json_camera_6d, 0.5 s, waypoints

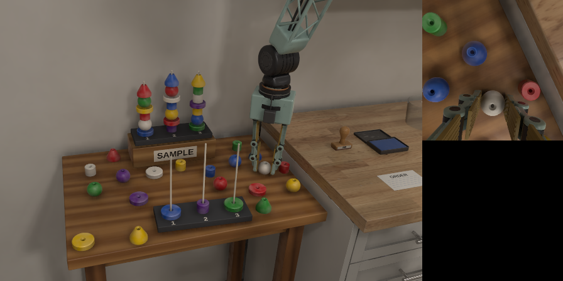R 168 73 1328, -5 88 48, 96 17 -21, 41. Base. Camera 720, 5 -88 -47
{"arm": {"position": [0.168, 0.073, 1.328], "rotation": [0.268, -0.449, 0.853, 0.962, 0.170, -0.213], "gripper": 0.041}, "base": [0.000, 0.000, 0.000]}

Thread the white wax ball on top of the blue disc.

{"arm": {"position": [0.139, 0.022, 1.276], "rotation": [0.268, -0.449, 0.852, 0.962, 0.169, -0.213], "gripper": 0.035}, "base": [0.000, 0.000, 0.000]}
